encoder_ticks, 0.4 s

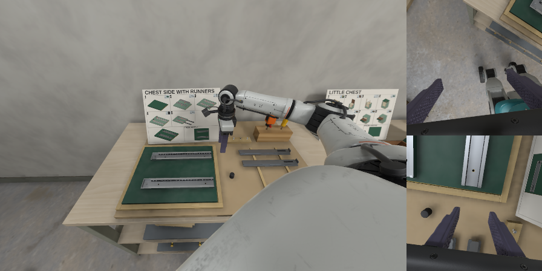R joints 54 68 -56 97 -102 92 -28, 443 -417 887, 0 0 -100, 79 -61 0, 58. L joints 120 58 -84 120 -59 108 -112, 330 240 1146, 0 0 -100, 0 -100 0, 128. Torso joints 384. Base. Head -39 41. Camera 136 -53 1361, 59 -47 -66, -63 -78 0
2666,2825,1411,3147,887,3092,1726,58,3411,2708,1095,3408,1372,3281,769,128,384,0,0,2048,1607,2517

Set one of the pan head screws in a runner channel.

2688,2810,1418,2950,877,3080,1545,58,3411,2708,1095,3408,1372,3281,769,128,384,0,0,2048,1607,2517
